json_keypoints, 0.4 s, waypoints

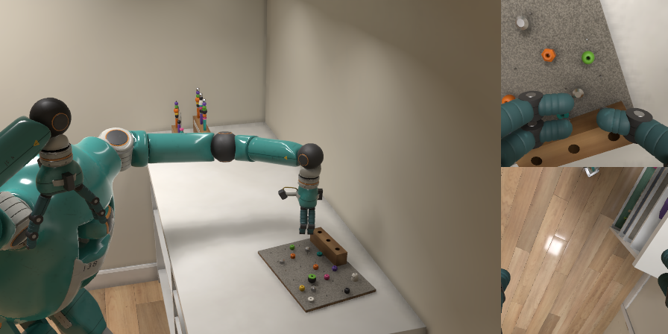R 278 -284 1166, -1 0 -100, 47 88 0, 126, tips 0 -75 146, 12 74 147, -12 74 147. L 637 317 882, -2 0 -100, -30 95 0, 17, tips 0 18 130, 12 -16 131, -12 -17 131. Base. Camera 932 -1115 1772, -28 86 -43, 95 31 0
{"right": {"points": [279.2, -284.3, 1286.1, 244.0, -348.8, 1166.3, 312.9, -219.9, 1165.8], "thumb": [0.0, -74.9, 145.6], "index": [11.5, 73.6, 146.7], "middle": [-11.5, 73.6, 146.7]}, "left": {"points": [639.0, 317.2, 1001.6, 630.9, 334.6, 881.7, 642.2, 299.0, 881.6], "thumb": [0.0, 18.0, 129.6], "index": [11.5, -16.1, 130.5], "middle": [-11.5, -16.8, 131.0]}, "base": [0.0, 0.0, 0.000]}

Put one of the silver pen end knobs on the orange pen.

{"right": {"points": [279.1, -284.1, 1286.1, 243.9, -348.5, 1166.3, 312.7, -219.6, 1165.9]}, "left": {"points": [648.8, 310.6, 973.4, 641.6, 327.4, 853.3, 653.4, 291.9, 853.4], "thumb": [0.0, 18.1, 129.6], "index": [11.5, -16.7, 130.5], "middle": [-11.5, -17.2, 131.1]}}
